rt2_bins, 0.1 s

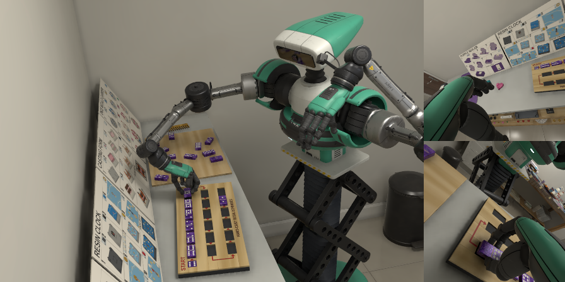R 478 -177 44, -4 11 -99, -88 47 8, 21, tips 15 30 124, 24 66 125, 6 66 125, -10 43 56, -22 42 51. L 340 332 419, 3 -1 -100, -100 -1 -3, 96, tips 15 12 123, 21 -106 124, 4 -106 125, -13 -107 122, -28 -104 102. Base. Camera 1133 1118 992, -46 -76 -46, -84 54 -7

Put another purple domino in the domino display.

0 128 127 127 128 128 128 241 128 128 128 128 128 128 128 128 128 128 128 128 128 128 128 128 128 128 128 128 128 0 128 128 128 128 128 128 128 128 128 128 128 128 128 128 128 128 128 128
